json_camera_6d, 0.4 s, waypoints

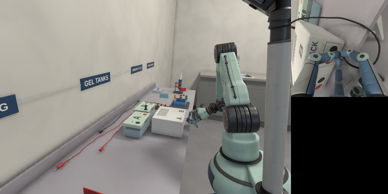R 323 170 1188, -70 48 52, 53 84 -7, 8, tips 0 -10 143, 12 5 144, -13 5 145. Base. Camera 542, 3 -96 -29
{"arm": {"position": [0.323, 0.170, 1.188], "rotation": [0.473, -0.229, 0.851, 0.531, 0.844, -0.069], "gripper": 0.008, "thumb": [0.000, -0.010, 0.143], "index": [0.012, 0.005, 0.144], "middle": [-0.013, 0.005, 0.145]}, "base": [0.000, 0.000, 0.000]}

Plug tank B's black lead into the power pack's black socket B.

{"arm": {"position": [0.318, 0.169, 1.189], "rotation": [0.473, -0.229, 0.851, 0.532, 0.844, -0.069], "gripper": 0.000, "thumb": [0.000, -0.008, 0.142], "index": [0.003, 0.001, 0.140], "middle": [-0.002, 0.002, 0.140]}, "base": [0.000, 0.000, 0.000]}
